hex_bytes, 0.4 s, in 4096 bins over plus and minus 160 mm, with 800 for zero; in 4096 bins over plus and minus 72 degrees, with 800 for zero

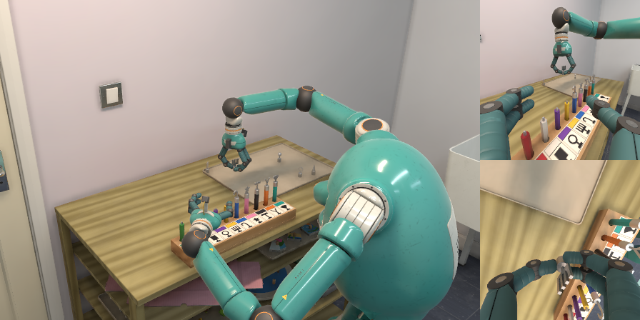R 1 824 1575, 4 100 -2, 88 -5 -47, 7, tips 0 -12 128, 12 12 130, -12 12 130. L -61 790 1292, 16 5 99, 98 7 -16, 79, tips 0 49 145, 12 -48 147, -12 -48 147. Base. Camera 977, 1 45 89, 100 -3 0

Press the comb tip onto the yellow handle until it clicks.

2B498E7EC7D77F57C1FFF8008008008008008008008008008008008008008008005E7800800800800800800800800800800800800
